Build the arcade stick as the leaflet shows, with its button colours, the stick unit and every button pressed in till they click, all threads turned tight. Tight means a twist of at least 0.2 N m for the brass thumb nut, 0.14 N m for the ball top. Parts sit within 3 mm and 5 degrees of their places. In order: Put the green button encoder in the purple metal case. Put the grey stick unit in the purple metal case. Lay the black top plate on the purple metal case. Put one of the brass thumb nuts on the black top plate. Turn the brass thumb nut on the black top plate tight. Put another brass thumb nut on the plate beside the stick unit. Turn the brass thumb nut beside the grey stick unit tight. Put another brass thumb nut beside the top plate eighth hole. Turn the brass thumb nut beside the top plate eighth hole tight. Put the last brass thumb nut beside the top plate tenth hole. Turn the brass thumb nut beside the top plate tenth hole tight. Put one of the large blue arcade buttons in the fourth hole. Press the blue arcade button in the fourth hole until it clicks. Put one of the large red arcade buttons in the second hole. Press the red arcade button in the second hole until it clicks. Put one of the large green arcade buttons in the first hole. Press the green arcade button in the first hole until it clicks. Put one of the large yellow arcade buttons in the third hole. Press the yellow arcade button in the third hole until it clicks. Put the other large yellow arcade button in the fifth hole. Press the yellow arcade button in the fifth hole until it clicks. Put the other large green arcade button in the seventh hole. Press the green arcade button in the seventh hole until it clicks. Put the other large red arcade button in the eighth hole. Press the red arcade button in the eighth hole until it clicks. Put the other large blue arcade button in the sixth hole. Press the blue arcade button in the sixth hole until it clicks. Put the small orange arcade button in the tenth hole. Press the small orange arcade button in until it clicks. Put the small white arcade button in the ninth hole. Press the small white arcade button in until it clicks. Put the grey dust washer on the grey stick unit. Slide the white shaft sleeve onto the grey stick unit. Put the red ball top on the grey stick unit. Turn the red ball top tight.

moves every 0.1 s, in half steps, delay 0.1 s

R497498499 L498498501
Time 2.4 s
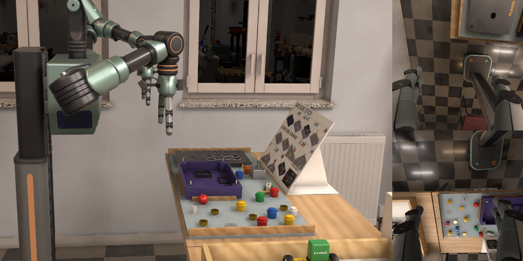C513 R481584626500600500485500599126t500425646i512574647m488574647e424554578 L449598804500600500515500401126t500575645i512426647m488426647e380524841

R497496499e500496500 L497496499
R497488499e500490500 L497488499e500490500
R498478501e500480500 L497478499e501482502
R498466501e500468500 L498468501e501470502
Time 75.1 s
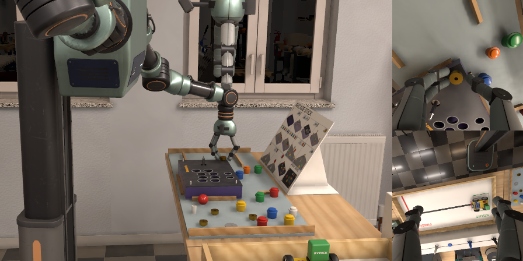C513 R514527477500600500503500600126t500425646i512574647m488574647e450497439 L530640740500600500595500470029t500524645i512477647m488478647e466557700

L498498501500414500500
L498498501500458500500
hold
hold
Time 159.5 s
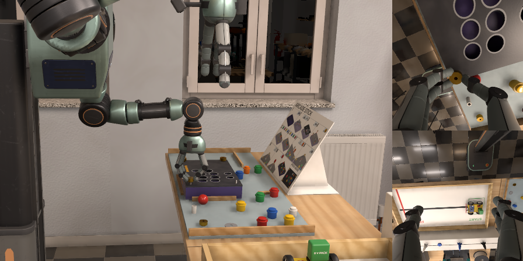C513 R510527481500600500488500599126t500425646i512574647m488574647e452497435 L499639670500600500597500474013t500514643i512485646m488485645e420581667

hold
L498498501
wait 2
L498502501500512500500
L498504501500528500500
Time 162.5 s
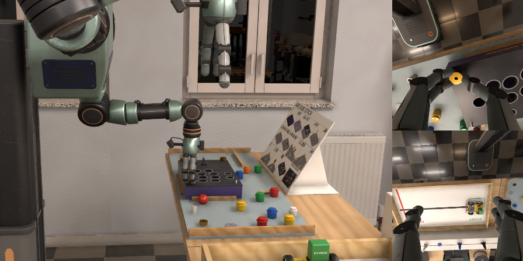C513 R510527481500600500488500599126t500425646i512574647m488574647e452496435 L499640671501600500531500595013t500515644i512485646m488486645e419581667

L502500499500618500500
L502500499500620500500
L500500500500614500500
L500498500502574499500
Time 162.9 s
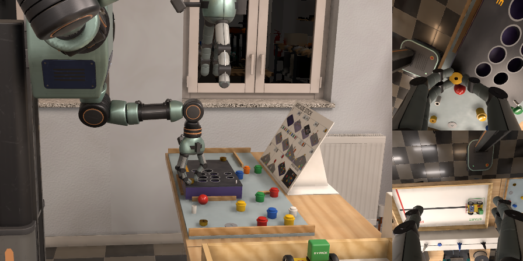C513 R510527481500600500488500599126t500425646i512574647m488574647e452496435 L499641671500600499591500542012t500515644i512485646m488486645e420581666

L500498500502530499500
hold
hold
L498498501499496498500t500478489i500521490m500518492
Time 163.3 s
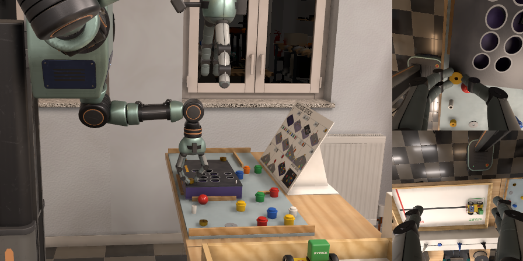C513 R510527481500600500488500599126t500425646i512574647m488574647e452496435 L499640670500600500598500520013t500515644i512485646m488486645e420582666

L498496501500492500500t500492497i500507497m500506498
L498496501500488500500t500501500i500499500m500499500
L499496503502488499500t500502500i500498500m500498500
L496498502501490497500t500503500i500497500m500498500
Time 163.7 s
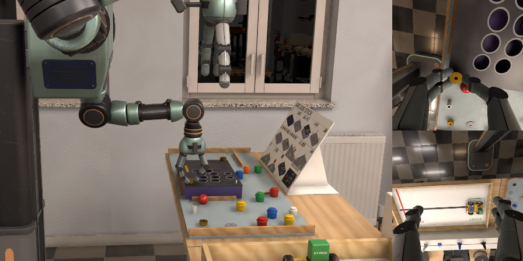C513 R511527481500600500488500599126t500425646i512574647m488574647e452496435 L500640670500600500597500525016t500517644i512483646m488483646e420582666

L496498502500484500500t500503500i500497500m500497500
L496498502500446500500t500503500
L497500504500406500500t500501500
L496500502500386500500t500501500i500498500m500499500
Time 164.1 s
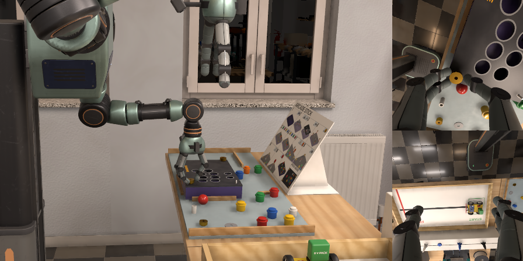C513 R510527481500600500488500599126t500425646i512574647m488574647e452496435 L499640671500600501587500550023t500520644i512480646m488480646e420581666

L496500502500380500500
L496498500499380498500t500501500m500499500
L496498500499380498500t500502500i500499500m500498500
L496498500500378500500t500503501i500499500
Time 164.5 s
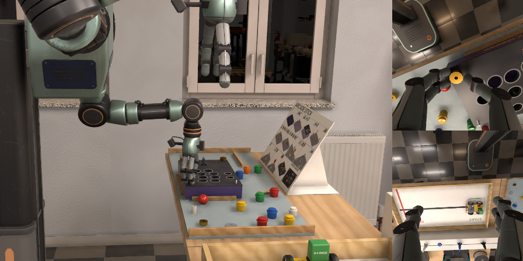C513 R511527481500600500488500599126t500425646i512574647m488574647e452497435 L499640671500600500522500598025t500521644i512479646m488479646e420581666

L496500500500376500500
L496500500500380500500t500502501i500499500
L496498500500380500500m500499500
L497498499500378500500
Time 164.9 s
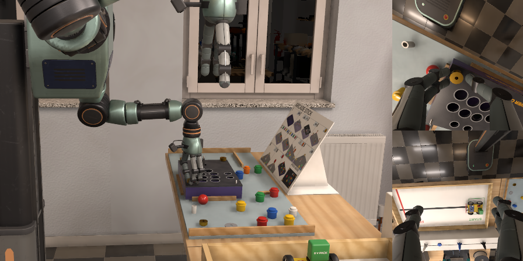C513 R510527481500600500488500599126t500425646i512574647m488574647e452497435 L499640671500600500440500580028t500523645i512478646m488478646e419581667

L497498499499380498500
L497498499499378498500
L497498499500378500500
L499500498500378500500
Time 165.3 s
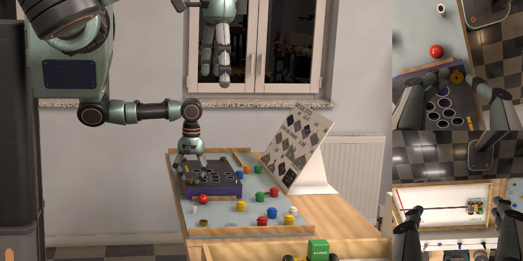C513 R510527481500600500488500599126t500425646i512574647m488574647e452497435 L498640671500600500400500508029t500523645i512477646m488477646e419581667

L499500498500380500500
L499498498500378500500
L499498498500378500500
L500498500501378497500
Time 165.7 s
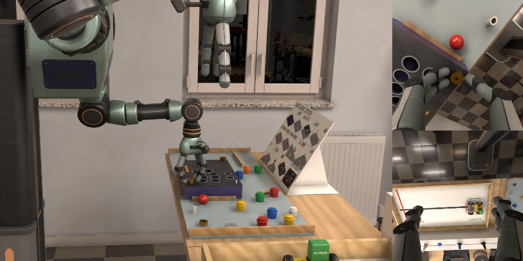C513 R510527481500600500488500599126t500425646i512574647m488574647e452497435 L499640670499600500429500430029t500523645i512477646m488477646e419581666

L500500500501380497500
L498498501500378500500
L500498500498378501500
L501498502500378500500
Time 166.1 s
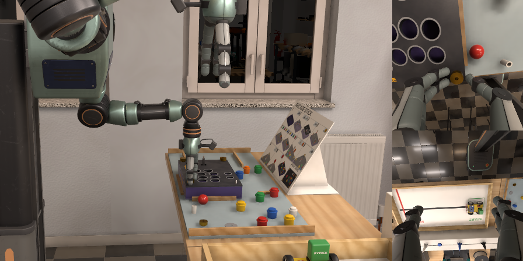C513 R510527481500600500488500599126t500425646i512574647m488574647e452497435 L499640670500600500505500400029t500523645i512477646m488477646e419582666

L501500502500378500500
L499500503500380500500
L499498503502380499500
L499498503502380499500
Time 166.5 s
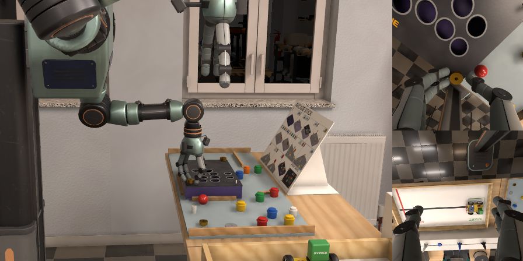C513 R511527481500600500488500599126t500425646i512574647m488574647e452497435 L499640670500600500578500438029t500523645i512477646m488477646e420582666

L498498501499412498500
L498500501499460498500
L498500501500488500500
hold
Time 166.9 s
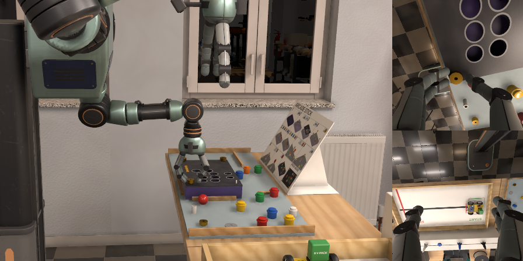C513 R510527481500600500488500599126t500425646i512574647m488574647e452497435 L500640670500600500599500483029t500523645i512477646m488477646e420581666

hold
L497498499500506500500t500499500i500501500m500501500
L497498499500510500500t500495500i500504500m500504500
L498498501500510500500
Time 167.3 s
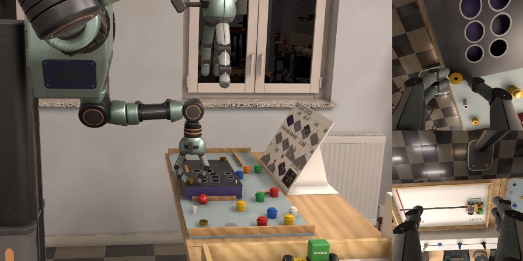C513 R511527481500600500488500599126t500425646i512574647m488574647e452497435 L500640670500600500598500481028t500523645i512478646m488478646e420582666

L498498501500516500500t500495500i500504500m500504500
L497498499500554500500t500497500i500504500m500504500
L497498499500594500500t500499500i500500501m500499500
L496500497500616500500t500489495i500508497m500508497
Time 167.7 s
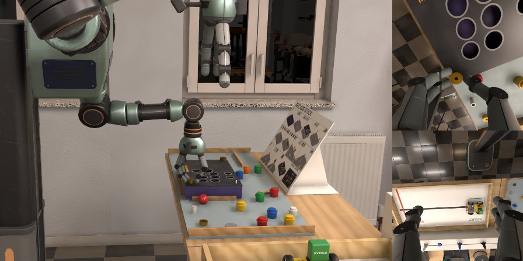C513 R510527481500600500488500599126t500425646i512574647m488574647e452497435 L499640670500600500590500456019t500518645i512482646m488482646e420582666

L496500497500620500500t500477489i500517493m500517494
L495500498500624500500t500472484i500522490m500523490
L496498500500622500500t500473485
L494498501500624500500m500523490
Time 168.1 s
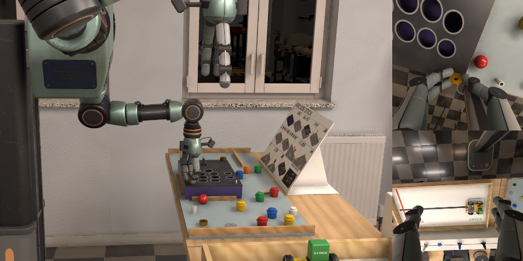C513 R511527481500600500488500599126t500425646i512574647m488574647e452497435 L499640670500600501527501404014t500515644i512485645m488483646e420582665

L494498501500622500500t500474486i500519492m500522491
L495498503498620501500
L495498503498620501500t500475487
L495498503500622500500
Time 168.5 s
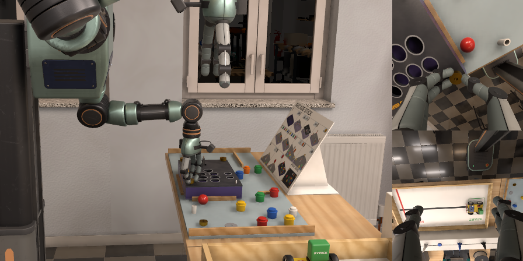C513 R510527481500600500488500599126t500425646i512574647m488574647e452497434 L499640670500600500445500416014t500515644i512485645m488483646e419582665

L496498505500622500500
L497498504500622500500t500476488i500518493m500521492
L497498504500622500500m500520492
L497498504500622500500i500517493
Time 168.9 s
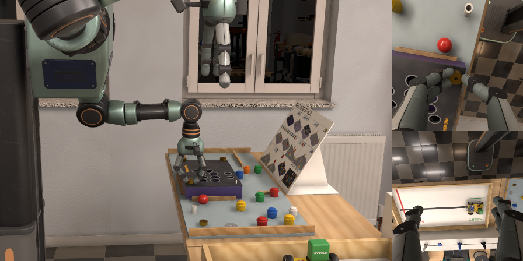C513 R510527481500600500488500599126t500425646i512574647m488574647e452497434 L498640670500600500401500486014t500515644i512485645m488483646e419581666

L498498505498624501500t500477488
L500498504498622501500t500478489i500516493m500519492
L500498504500620500500
L499498503502620499500
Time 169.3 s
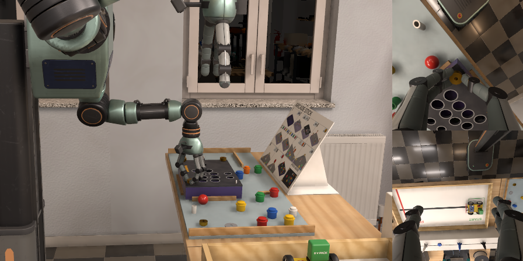C513 R510527481500600500488500599126t500425646i512574647m488574647e452497435 L498640671500600500425500567014t500515644i512485646m488483646e419581667

L501498502500622500500
L501498502500624500500t500479490
L501498502500620500500i500516494
L500498500500620500500
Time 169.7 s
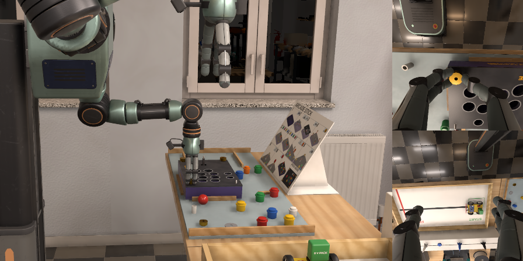C513 R510527481500600500488500599126t500425646i512574647m488574647e452496435 L499640671500600500501500600014t500515644i512485646m488483646e419581667

L502498499500620500500
L502498499500624500500
L502498499500624500500
L499498498502622499500t500480491i500514494m500517493
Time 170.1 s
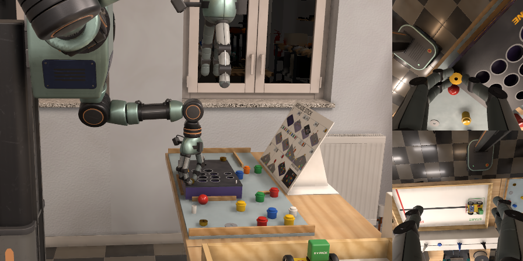C513 R510527481500600500488500599126t500425646i512574647m488574647e452496435 L499640671500600500576501565014t500515644i512485646m488483646e420581667

L499498498502588499500
L497498499500544500500
L498498501
Lt500481491i500513495
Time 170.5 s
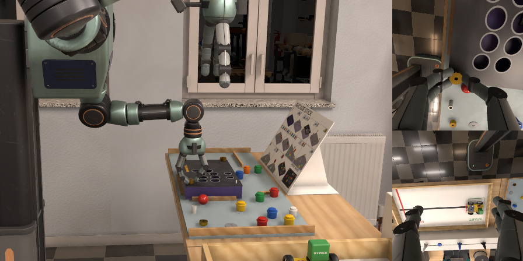C513 R511527481500600500488500599126t500425646i512574647m488574647e452497435 L499640671500600500598500520014t500515645i512485646m488483646e420582666

Lt500483492i500512495m500515494
L497498499499496498500t500492497i500505498m500507498
L497498499499492498500t500501500i500499500m500499500
L497498499500490500500t500502500i500498500m500498500
L497498499500490500500t500503500i500497500m500497500
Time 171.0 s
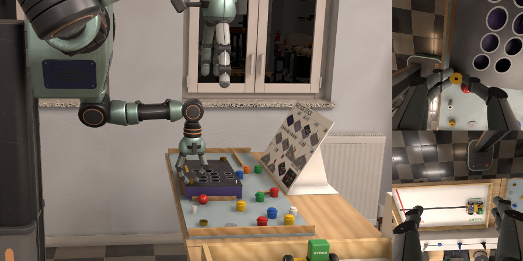C513 R510527481500600500488500599126t500425646i512574647m488574647e452497435 L499640671500600500598500522016t500516645i512484646m488482646e420581666

L498498501500460500500t500503500i500496500m500497500
L496498502500416500500t500503500m500497500
L496500502500386500500t500503500i500497500m500499500
L496500502500380500500t500503500i500498500m500499500
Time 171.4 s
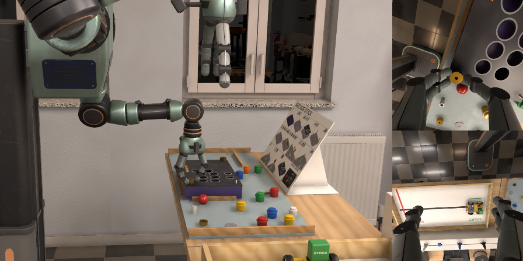C513 R510527481500600500488500599126t500425646i512574647m488574647e452497434 L499640671500600500586500550024t500520645i512480646m488479646e420581666

L496500502500378500500i500498500
L495498503500380500500t500502500
L496498502500380500500m500499500
L496498500500378500500
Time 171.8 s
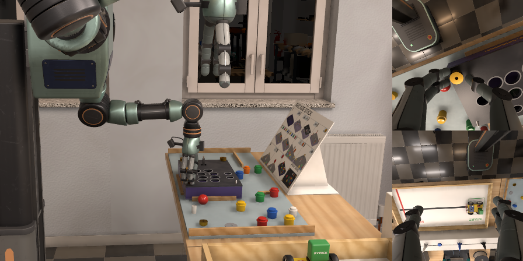C513 R510527481500600500488500599126t500425646i512574647m488574647e452497434 L499640671500600500520500598028t500523645i512478646m488478646e419581667

L496500500500376500500
L495500498500378500500
L497498499500378500500
L496498497500378500500
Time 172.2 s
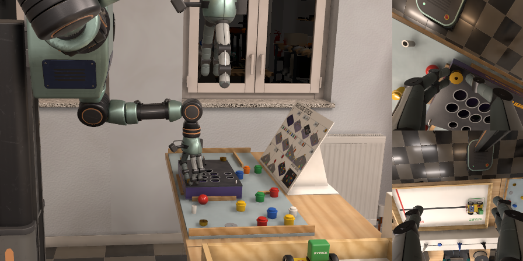C513 R510527481500600500488500599126t500425646i512574647m488574647e452497434 L498640671500600500439500579029t500524645i512478646m488477646e419581667

L497498499500378500500i500499501
L497500499500378500500
L497498499500378500500
L499498498500378500500
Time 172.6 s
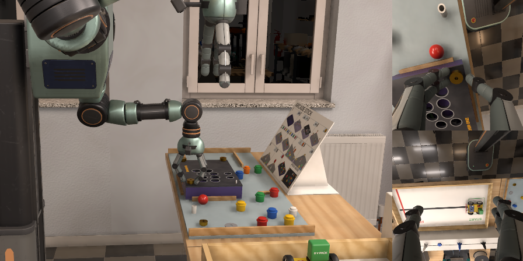C513 R510527481500600500488500599126t500425646i512574647m488574647e452497435 L498640670500600500400500506030t500524645i512477647m488477646e419581666

L499498498500378500500
L499500498502376499500
L500500500502380499500
L500498500499380498500
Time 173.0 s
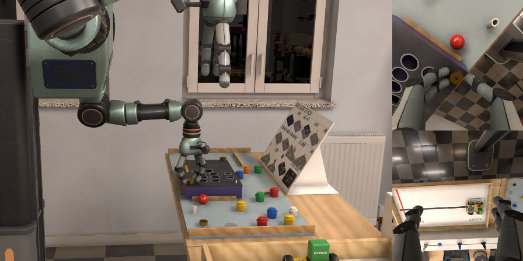C513 R510527481500600500488500599126t500425646i512574647m488574647e452496435 L498640670500600500431500427030t500524645i512477647m488477646e419582666

L500498500499376498500
L498498501500380500500
L500498500500380500500
L501498502500378500500
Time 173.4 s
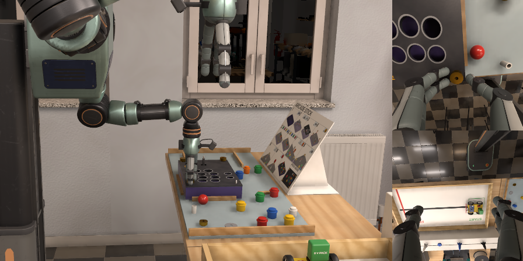C513 R510527481500600500488500599126t500425646i512574647m488574647e452497435 L499640670500600500508500400030t500524645i512477647m488477646e419582666

L501500502500376500500
L499500503500378500500
L499498503500376500500
L499498503500402500500
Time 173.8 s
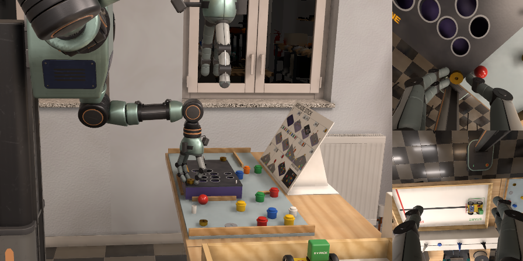C513 R510527481500600500488500599126t500425646i512574647m488574647e452497435 L499640670500600500581500442030t500524645i512477647m488477646e420582666

L498498501500444500500
hold
hold
hold
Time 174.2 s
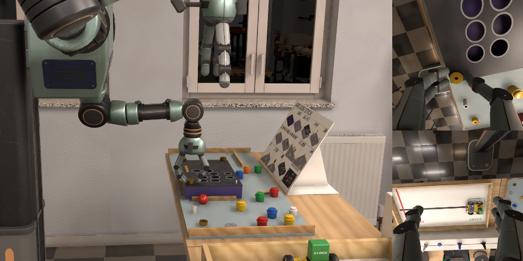C513 R510527481500600500488500599126t500425646i512574647m488574647e452497435 L499640670500600500599500483030t500524645i512477647m488477646e420582666

L498500501500504500500t500496501i500506500m500504501
L498500501500508500500
L498498501500510500500t500496500i500506499m500504500
L498498501500518500500t500499500i500502500m500501500
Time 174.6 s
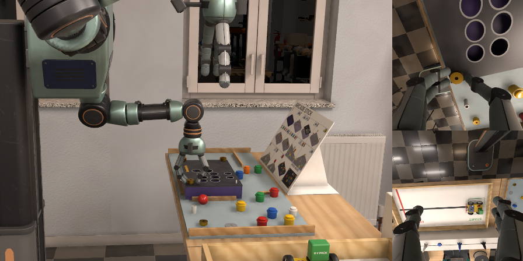C513 R510527481500600500488500599126t500425646i512574647m488574647e452497435 L499641670500600500598500481024t500521646i512480647m488479647e420582666

L498498501500554500500t500490497i500508498m500508498
L497498499500594500500t500480491i500516494m500516494
L497498499500616500500t500470484i500524489m500524489
L496498500500620500500t500475487i500520491m500520491
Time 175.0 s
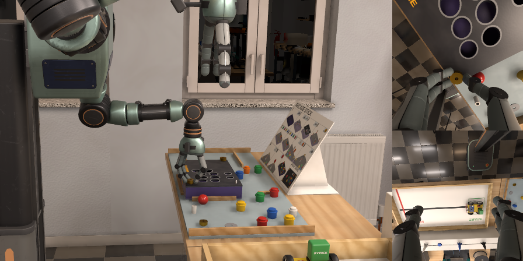C513 R510527481500600500488500599126t500425646i512574647m488574647e452497435 L499640670499600500585501447015t500517645i512485646m488484646e420582666

L496498500499622498500t500480491i500515494m500515494
L494498501499622498500t500482492i500513495m500513495
L494498501500620500500
L495498503500622500500
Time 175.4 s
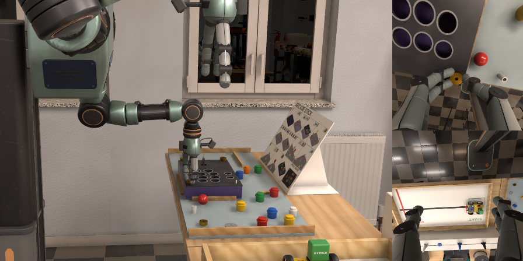C513 R511527481500600500488500599126t500425646i512574647m488574647e452497434 L499641670500600500516500401014t500516644i512486646m488485646e419582666

L495498503500622500500
L496498505500622500500
L496498505500624500500t500482492i500513495
L496498505500622500500
